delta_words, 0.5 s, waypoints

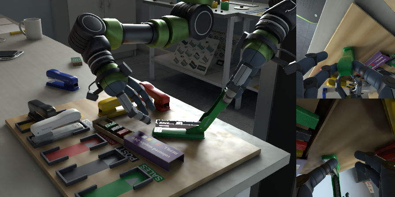R -7 363 742, 64 77 2, 6 -8 99, 31, tips 0 -24 145, 12 24 147, -12 24 147. L 174 292 679, -38 91 12, -42 -6 -90, 30, tips 0 19 143, 12 -41 147, -12 -17 148. Camera 1160, 0 40 92, 100 1 0

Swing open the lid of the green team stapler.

R left 47 up 25 near 8 tipnear 6 ccw 25 tipleft 20 close 31t500517497i500484498m500483498 L down 1 near 1 tipaway 0 close 12t500501504i500500500m500514494
